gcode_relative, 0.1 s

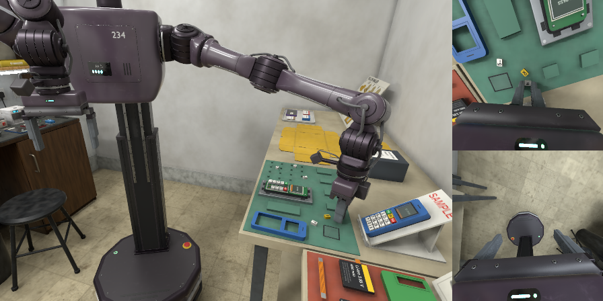R 370 -61 1058, 0 0 -100, 0 -100 0, 110. L 490 608 871, 0 0 -100, -64 77 0, 13. Base. Camera 947 222 1276, -90 15 -40, 16 99 2

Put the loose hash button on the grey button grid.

T2 G91 G1 X-1.1 Y-0.8 Z0.4 A0.0 B0.0 C0.0 S10.3
